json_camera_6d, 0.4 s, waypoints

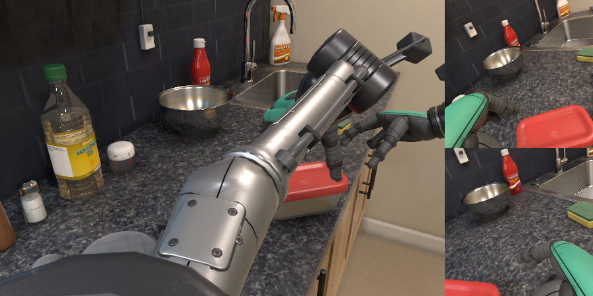R 270 4 709, -76 64 15, -18 -43 89, 96, tips 15 -8 124, 23 103 125, 7 102 125, -10 40 66, -21 39 59. L 132 2 543, 22 71 67, 42 55 -72, 96, tips 15 14 122, 21 -105 125, 3 -108 125, -13 -108 121, -28 -105 102. Camera 429, -3 -89 -45
{"right": {"position": [0.270, 0.004, 0.709], "rotation": [-0.627, -0.643, -0.440, -0.182, -0.427, 0.885], "gripper": 0.096, "thumb": [0.015, -0.008, 0.124], "index": [0.023, 0.103, 0.125], "middle": [0.007, 0.102, 0.125], "ring": [-0.010, 0.040, 0.066], "little": [-0.021, 0.039, 0.059]}, "left": {"position": [0.132, 0.002, 0.543], "rotation": [0.880, -0.441, 0.174, 0.420, 0.554, -0.719], "gripper": 0.096, "thumb": [0.015, 0.014, 0.122], "index": [0.021, -0.105, 0.125], "middle": [0.003, -0.108, 0.125], "ring": [-0.013, -0.108, 0.121], "little": [-0.028, -0.105, 0.102]}}

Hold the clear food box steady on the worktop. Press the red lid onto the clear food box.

{"right": {"position": [0.273, -0.009, 0.710], "rotation": [-0.627, -0.643, -0.440, -0.184, -0.426, 0.886], "gripper": 0.096, "thumb": [0.015, -0.009, 0.124], "index": [0.023, 0.102, 0.125], "middle": [0.006, 0.102, 0.125], "ring": [-0.010, 0.040, 0.066], "little": [-0.021, 0.039, 0.059]}, "left": {"position": [0.132, 0.002, 0.543], "rotation": [0.880, -0.441, 0.175, 0.420, 0.554, -0.719], "gripper": 0.095, "thumb": [0.015, 0.014, 0.122], "index": [0.022, -0.108, 0.123], "middle": [0.003, -0.109, 0.125], "ring": [-0.013, -0.109, 0.121], "little": [-0.028, -0.107, 0.100]}}
